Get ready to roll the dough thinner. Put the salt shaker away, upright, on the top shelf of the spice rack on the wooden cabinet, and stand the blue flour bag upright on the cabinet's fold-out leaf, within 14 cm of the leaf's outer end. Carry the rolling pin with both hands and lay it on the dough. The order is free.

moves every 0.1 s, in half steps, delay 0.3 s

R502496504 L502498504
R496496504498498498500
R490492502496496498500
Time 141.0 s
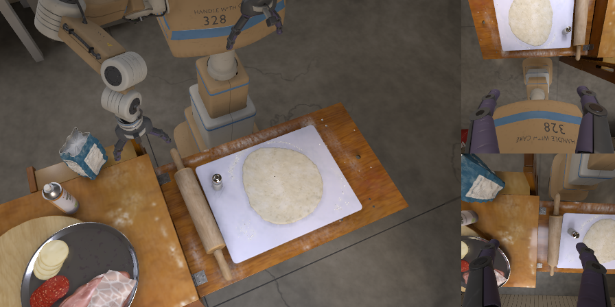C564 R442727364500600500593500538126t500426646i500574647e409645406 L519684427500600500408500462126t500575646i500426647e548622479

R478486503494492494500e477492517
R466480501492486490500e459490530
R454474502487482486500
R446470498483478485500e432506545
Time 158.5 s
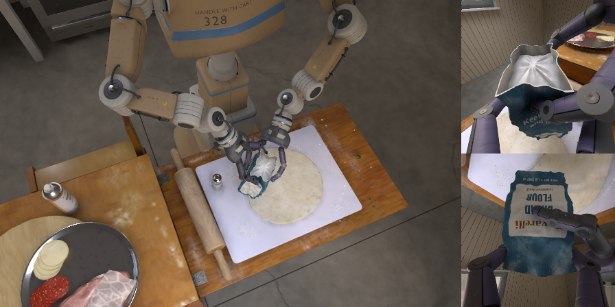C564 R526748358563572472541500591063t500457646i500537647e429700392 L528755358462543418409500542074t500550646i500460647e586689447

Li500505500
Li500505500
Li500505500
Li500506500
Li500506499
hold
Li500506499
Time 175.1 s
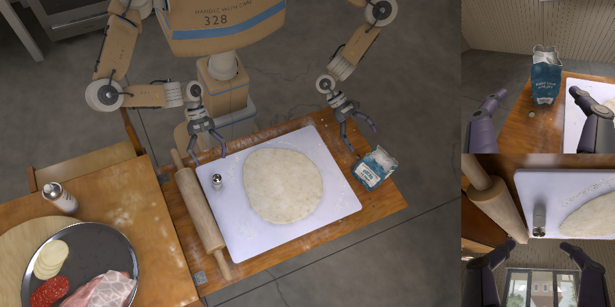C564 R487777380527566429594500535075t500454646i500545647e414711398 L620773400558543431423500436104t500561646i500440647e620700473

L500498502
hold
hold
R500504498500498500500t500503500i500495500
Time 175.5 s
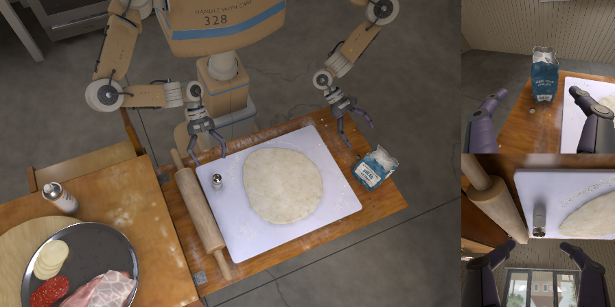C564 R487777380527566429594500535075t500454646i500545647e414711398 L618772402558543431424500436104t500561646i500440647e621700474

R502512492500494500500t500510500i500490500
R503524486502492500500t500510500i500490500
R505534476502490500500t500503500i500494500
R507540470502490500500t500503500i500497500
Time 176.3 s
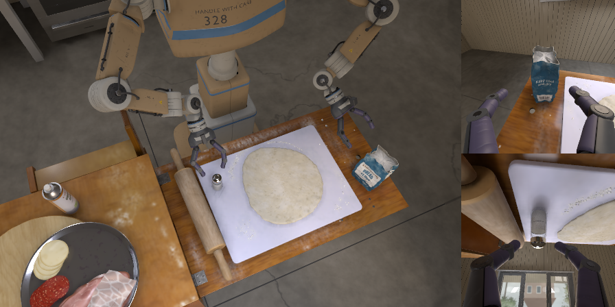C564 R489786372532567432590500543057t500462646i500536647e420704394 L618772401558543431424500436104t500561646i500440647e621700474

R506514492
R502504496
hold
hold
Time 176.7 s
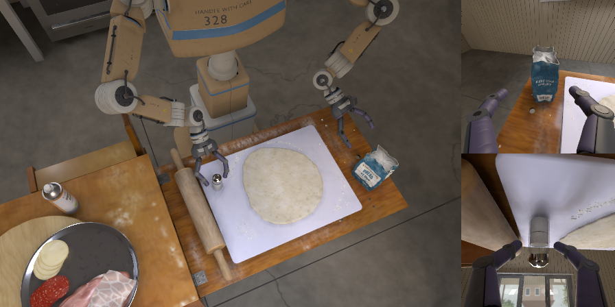C564 R492793368533567433590499544053t500465646i500534647e423708395 L618772401558543431424500436104t500561646i500440647e621700474

hold
hold
hold
R500496502
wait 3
Rt500505500i500495500
hold
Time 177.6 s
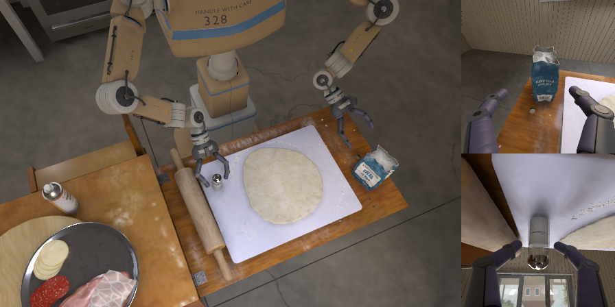C564 R492794367533567433590499544053t500465646i500535647e424708395 L618772401558543431424500436104t500561646i500440647e621700474

Rt500505500i500495500
Rt500506500i500495500
Rt500506500i500495500
Rt500506500i500495500
Rt500506500i500495500
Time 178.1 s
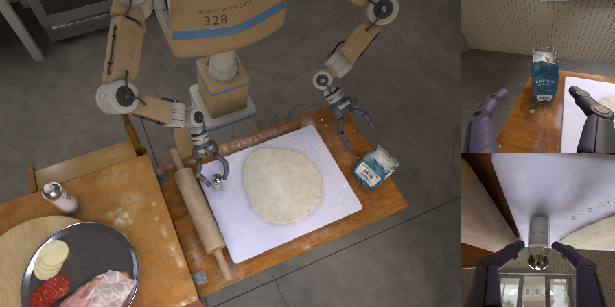C564 R492794367533567433590499544044t500470646i500530647e424708395 L618772401558543431424500436104t500561646i500440647e621700474

Rt500506500i500495500
Rt500504499i500494499
Rt500509496i500485495
Rt500514494i500477491
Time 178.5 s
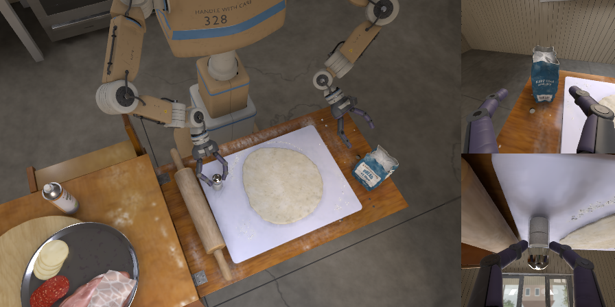C564 R492794367533567433590499544034t500476647i500526647e424708395 L618772401558543431424500436104t500561646i500440647e621700474

Rt500515494i500476491
Rt500516495
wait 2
R498488502
R498478502
R496462500498498502500
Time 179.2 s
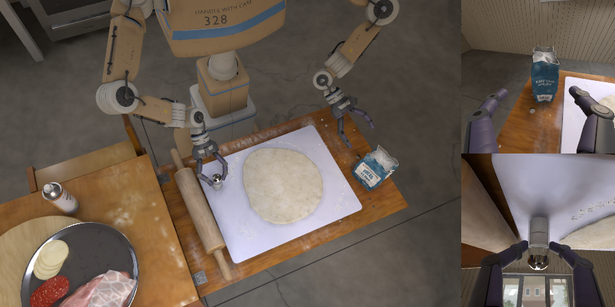C564 R492794367533567433590499544030t500477646i500524646e424708395 L618772401558543431424500436104t500561646i500440647e621700474

R490446502498496502500
R476434501500492500500e452456498
R462426500500484500500e426448507
R444424498500476500500e397448526
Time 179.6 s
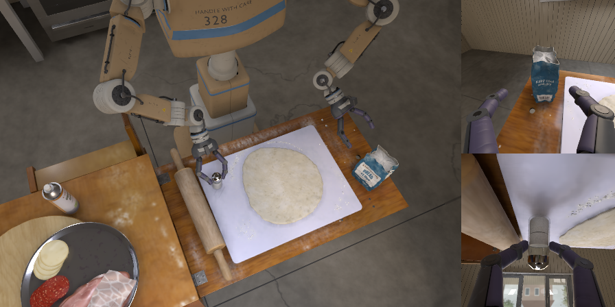C564 R492789367533567433590500544030t500477646i500524646e422706395 L618772401558543431424500436104t500561646i500440647e621700474

R432420499500470500500e378452549
R428420499500468500500e379456567
R428420497500468500500e389454576
R428418497500466500500
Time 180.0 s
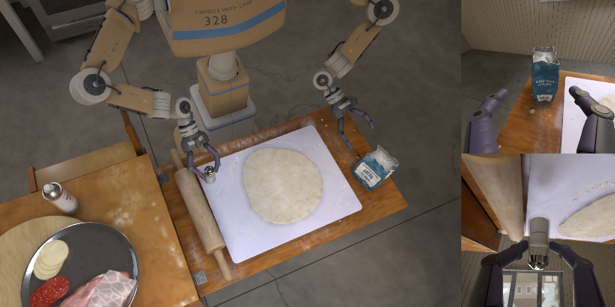C564 R484774367540567438584501554030t500477646i500524646e405696397 L618772401558543431424500436104t500561646i500440647e621700474

R430420497500466500500
R430422497500466500500
R428422497500468500500
R428422497500468500500
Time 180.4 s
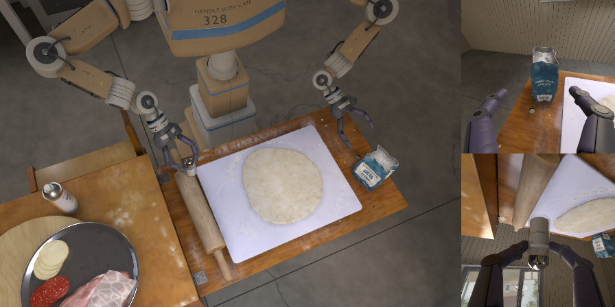C564 R469757366554567449568501573030t500477646i500524646e380686414 L618772401558543431424500436104t500561646i500440647e621699474

R428426499500470500500
R426442507502478502500
R422460513502486502500
R421488523500498500500e484520545
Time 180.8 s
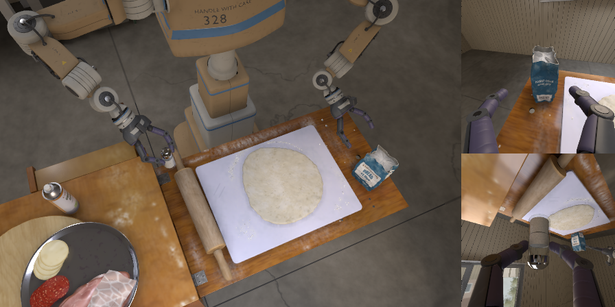C564 R453740366565567464548501588030t500477646i500524646e369684430 L618772401558543431424500436104t500561646i500440647e621700474

R417510531500508500500e482532559
R413524539500512500500e483528569
R412532542500516500500e487524577 L500496504498500500500
R412534542500518500500
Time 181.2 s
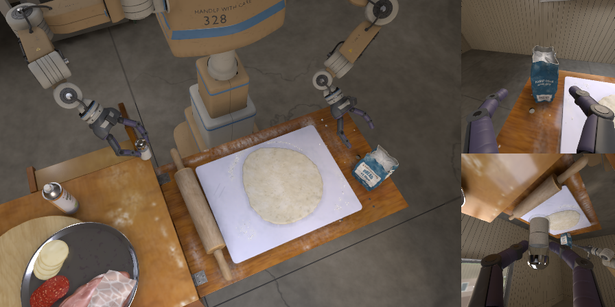C564 R436733369568567471538501592030t500477646i500524646e365687440 L618772401558543431424501436104t500561646i500440647e621700474

R416532541502518500500
R414534541502518502500 L502500502
R414534541500516502500
R414534541500516500500e506506554
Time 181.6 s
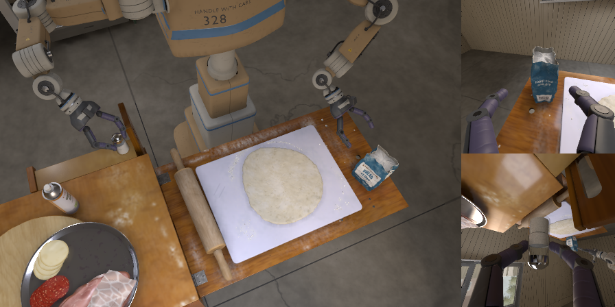C564 R416740377565566463549501587030t500477646i500524646e362693457 L618772402558542431424500436104t500561646i500440647e621699474

R412536542500518500500e506510546
R412534542500518502500
R414534541500518502500
R419538539500518500500
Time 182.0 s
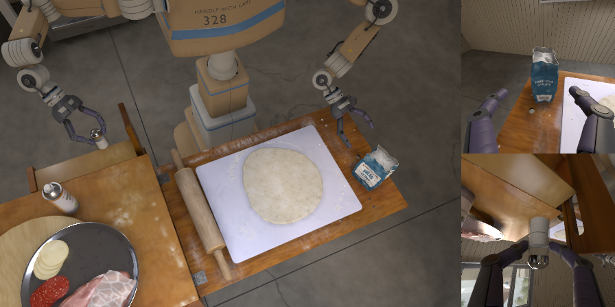C564 R397748385560567456560500580030t500477646i500524646e362694471 L618772401558542431423500436104t500561646i500440647e621699474

R429546535500518500500
R445560526500520502500
R463572515500520502500
R480586509500520502500
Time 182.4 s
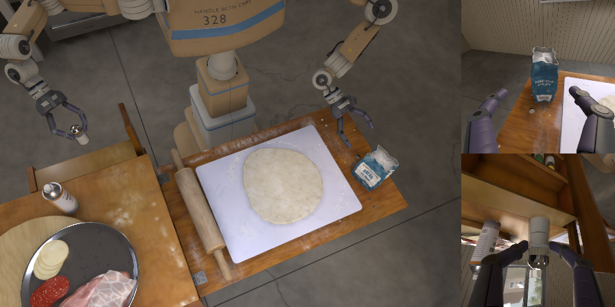C564 R378756393553567448570500572030t500477646i500524646e364695479 L618772402558542431423500436104t500561646i500440647e621700474

R492594502500522502500e520564503
R496600502500522500500e524572499
R498594500500520500500e526568493
R498588500500520502500e528566491
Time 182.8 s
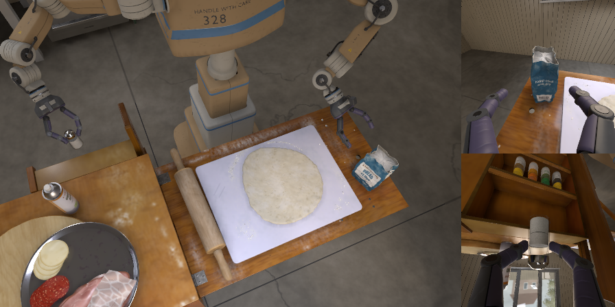C564 R368773397545567441579500561030t500477646i500524646e365702481 L618772401558543431423500436104t500561646i500440647e621700474

R500574500502518502500e526554491
R500552502502512502500
R500532504500508500500
R500512502
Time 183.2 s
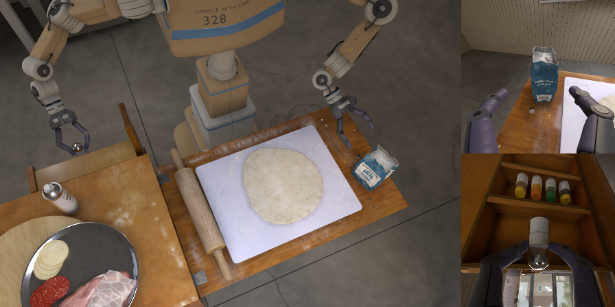C564 R367795396535566434588500548030t500477646i500524646e371717480 L618772401558543431424500436104t500561646i500440647e621700474

hold
R500496502500500502500
hold
hold
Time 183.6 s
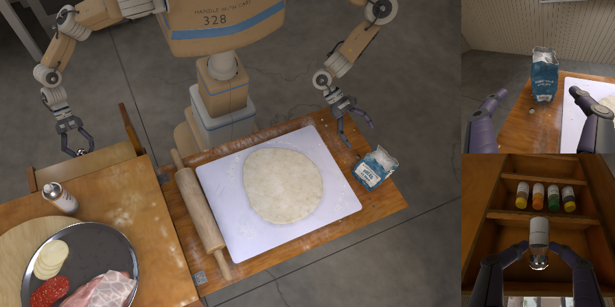C564 R367804396531567432591500542030t500477646i500524646e374723478 L618772401558542431424500436104t500561646i500440647e621700474

hold
hold
R502494504
hold
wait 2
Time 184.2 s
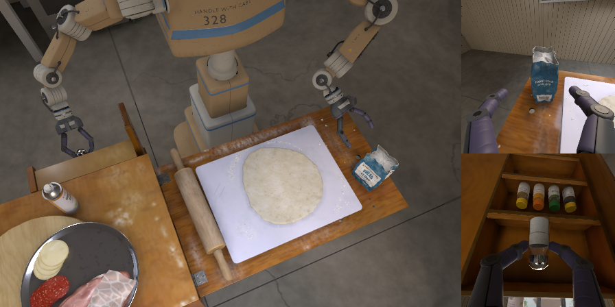C564 R367804396531567432591501542030t500477646i500524646e374723479 L618772401558542431424500436104t500561646i500440647e621700474

R504496496
R507496486
R513498473
R517498463
R520500453
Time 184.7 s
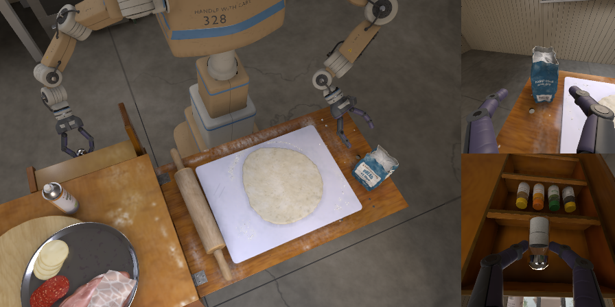C564 R367804396531567432591501542030t500477646i500524646e374723479 L618772401558542431424500436104t500561646i500440647e621700474

R524500447500500498500
R524502447
R520506453
R515514467
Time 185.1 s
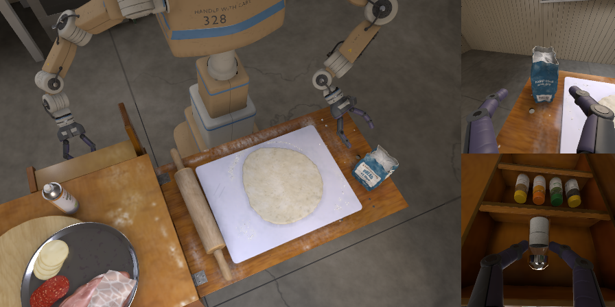C564 R370804387531567432591501542030t500477646i500524646e375725474 L618772401558542431424500436104t500561646i500440647e621700474

R509520480
R506524492
R504526500
R502522504
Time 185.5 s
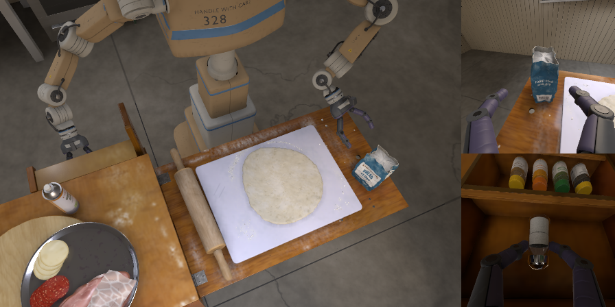C564 R375807377531567432591500542030t500477646i500524646e376729465 L618772401558543431424500436104t500561646i500440647e621700474

R502514502
R500506502
R500502504
hold
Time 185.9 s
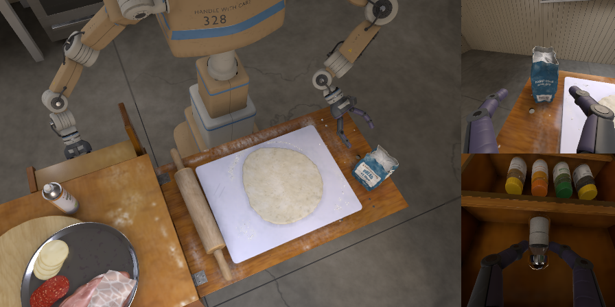C564 R375813375532567432591500542030t500477646i500524646e380733459 L618772401558542431424500436104t500561646i500440647e621700474

hold
hold
R500498502t500508498i500488497
Rt500499500i500499500
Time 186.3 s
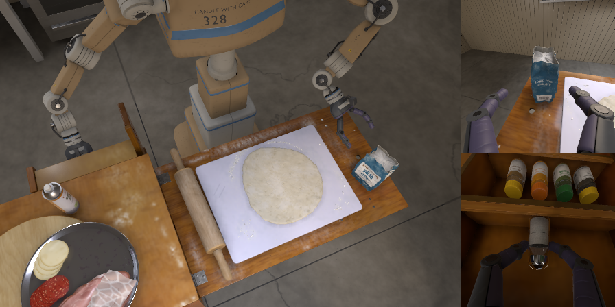C564 R375814375531567432591500542030t500477646i500524646e381734458 L618772401558542431424500436104t500561646i500440647e621700474

Rt500498500i500502500
Rt500496500i500504500
Rt500491500i500508500
Ri500508500
Ri500504500
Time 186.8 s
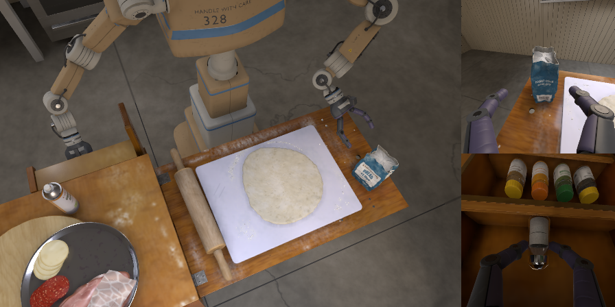C564 R375814375531567432591500542034t500475646i500526647e381734458 L618772401558542431424500436104t500561646i500440647e621700474

Rt500499500
Ri500499500
hold
hold
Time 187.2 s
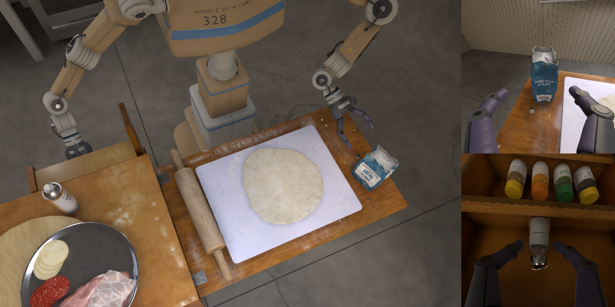C564 R375815375531567433591500542049t500467646i500533647e381734458 L618772401558542431424500436104t500561646i500440647e621700474

R498494510t500494500i500505500 L496494508t500494500i500506500
R495492522t500482500i500517500 L490492512t500488500i500512500
R488490539t500479500i500521500 L479490515500502502500i500512500
R482486551 L467488517498504506500t500492500i500512500
R478482561 L453488518498504510500t500496500i500512500
R477478565500498500500 L441488514499506514500t500496500i500512500
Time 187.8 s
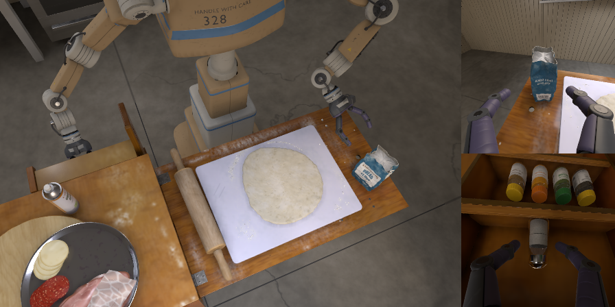C564 R374814378531567433591500542067t500457647i500541647e381734460 L616771403558543431423500436089t500553646i500447647e621699474

R480464557500496500500 L434492507499510518500t500495500i500505500
R488446545500492500500e488474539 L428496499499512522500t500493500i500505500
R495422528500488500500 L422498495499512524500t500492500
R503406514498484498500 L424498495499512524500t500501500i500504500
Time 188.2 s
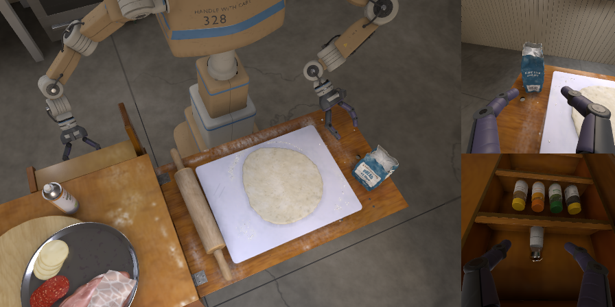C564 R369810391532567433590500543091t500446646i500553647e378731470 L604769406551547428421493439069t500546646i500461647e621700475

R510400504498482498500 L424498495499512524500t500496499i500511498
R520400493500484498500 L422498495499514526500t500498500i500503500e490530504
R533406481500488498500 L424498493499514524500t500491499i500508499
R545414470498490496500 L426498493499512524500t500498500i500495501
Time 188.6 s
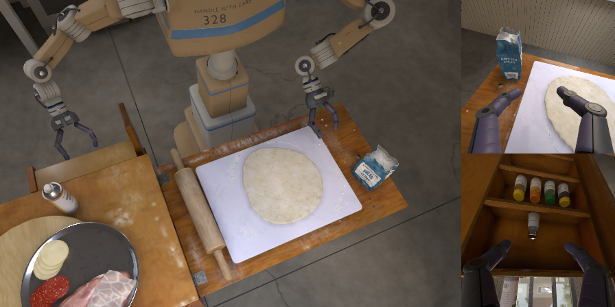C564 R368793396538567436586500551091t500446646i500553647e375723478 L587769404536554424419478446060t500541646i500464647e620704475

R558422458 L422498493499512526500
R564430451500498496500 L424498495497514524500
R568432449500500494500e491494476 L424498495497514524500
R570432449498500494500 L424496493499512524500
